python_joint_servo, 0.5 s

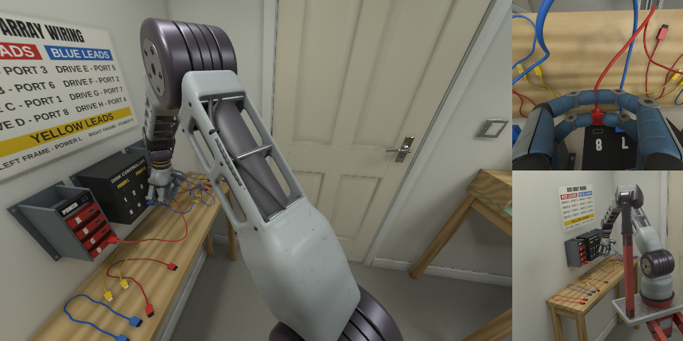R joints -1 38 89 9 49 -134, 911 44 960, 7 12 -99, -63 77 5, 0, tips 18 -6 128, 18 4 128, -18 13 129, -18 -15 130. Torso joints 419. Base. Camera 277 132 1414, 65 -56 -51, -65 -76 0
arm.servo_j([-0.021, 0.669, 1.556, 0.162, 0.854, -2.336])
arm.gripper.move(0.000)
arm.move_thumb(0.018, -0.006, 0.128)
arm.move_index(0.018, 0.004, 0.128)
arm.move_middle(-0.018, 0.013, 0.129)
arm.move_ring(-0.018, -0.015, 0.130)
torso.move(0.419)
base.move(0.000, 0.000, 0.000)

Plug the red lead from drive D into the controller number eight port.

arm.servo_j([-0.027, 0.679, 1.538, 0.159, 0.861, -2.328])
arm.move_thumb(0.018, 0.008, 0.117)
arm.move_index(0.018, -0.019, 0.110)
arm.move_middle(-0.018, -0.012, 0.111)
arm.move_ring(-0.018, 0.011, 0.111)
